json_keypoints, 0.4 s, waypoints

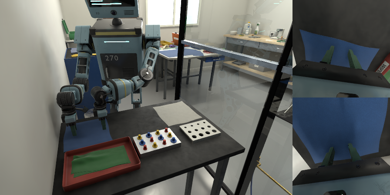R 554 -202 28, 0 0 -100, 93 37 0, 44. L 494 -50 26, -1 0 -100, 92 38 -1, 44. Base. Camera 1325 240 629, -89 -3 -45, -3 100 -2
{"right": {"points": [554.2, -201.9, 148.4, 524.2, -213.3, 28.4, 583.9, -189.8, 28.4]}, "left": {"points": [494.8, -50.2, 145.9, 523.3, -38.0, 25.6, 464.0, -62.6, 26.2]}, "base": [0.0, 0.0, 0.000]}

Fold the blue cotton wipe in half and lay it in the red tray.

{"right": {"points": [558.2, -200.3, 133.8, 527.5, -212.6, 14.1, 587.0, -188.7, 13.5]}, "left": {"points": [496.8, -50.3, 132.8, 524.7, -37.3, 12.5, 465.5, -61.8, 13.2]}, "base": [0.1, 0.0, 0.000]}
